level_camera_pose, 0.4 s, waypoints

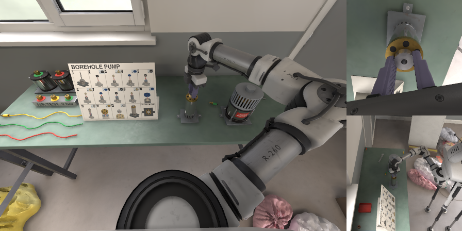R 92 419 478, 0 100 1, 37 1 -93, 26. Base. Camera 596, 0 78 63, 100 0 0
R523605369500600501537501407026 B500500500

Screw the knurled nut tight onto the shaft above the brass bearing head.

R523605369500600501456501410000
